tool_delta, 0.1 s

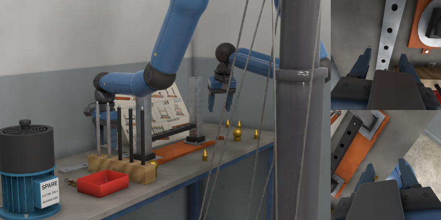R 200 301 1817, -6 93 37, 99 0 16, 56. L -216 415 1719, 0 100 0, 70 0 -71, 64. Base. Camera 483, 0 17 99, 100 1 0

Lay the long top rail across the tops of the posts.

R500500500 L500500506 B500500500
